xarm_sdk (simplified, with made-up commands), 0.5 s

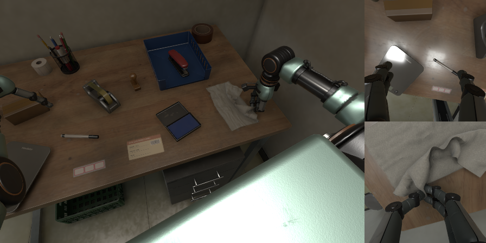R 398 -522 21, -1 -3 -100, 89 -46 1, 0, tips 0 -9 146, 12 4 147, -12 4 147. L 656 237 160, 0 0 -100, 0 -100 0, 126, tips 0 75 145, 12 -74 147, -12 -74 147. Camera 116 -34 647, 48 -26 -84, -47 -88 0
right.set_servo_cartesian([397.7, -521.8, 20.7, 179.5, 1.8, 62.9])
right.set_gripper_position(0)
right.move_thumb(0.0, -8.5, 145.8)
right.move_index(11.5, 4.0, 147.4)
right.move_middle(-11.5, 4.1, 146.9)
left.set_servo_cartesian([656.2, 236.7, 160.4, -179.9, 0.1, 0.0])
left.set_gripper_position(850)
left.move_thumb(0.0, 75.2, 145.4)
left.move_index(11.5, -74.1, 146.5)
left.move_middle(-11.5, -74.1, 146.5)

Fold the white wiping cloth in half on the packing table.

right.set_servo_cartesian([397.6, -504.9, 50.1, 178.7, 9.6, 71.5])
right.move_thumb(0.0, 2.5, 141.0)
right.move_index(11.5, -4.8, 143.5)
right.move_middle(-11.5, -3.6, 143.4)
left.set_servo_cartesian([656.6, 236.6, 160.2, -179.9, 0.1, 0.0])
